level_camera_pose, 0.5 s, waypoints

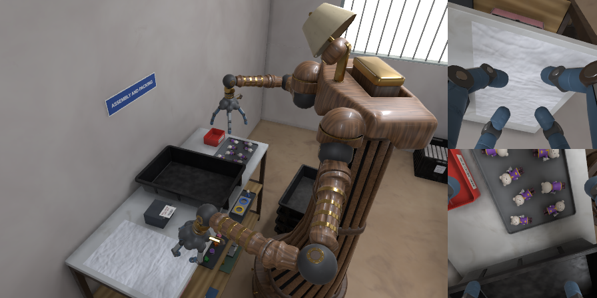R 34 999 1704, 0 100 0, 2 0 -100, 195, tips 0 -110 179, 109 0 179, 0 109 179, -109 0 179. L -156 1101 812, -34 93 16, 52 33 -79, 64, tips 0 46 179, 38 0 179, 0 -38 179, -39 0 179. Base. Camera 2067, 0 58 82, 100 0 0
R508750676500600500502500400195t500500500i500500500m500500500r500500500 L461775453466593516552533421064t500500500i500500500m500500500r500500500 B500500500

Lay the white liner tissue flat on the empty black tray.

L462793446461591517529530409040t500482496i484500494m500516494r517500494 B500499500
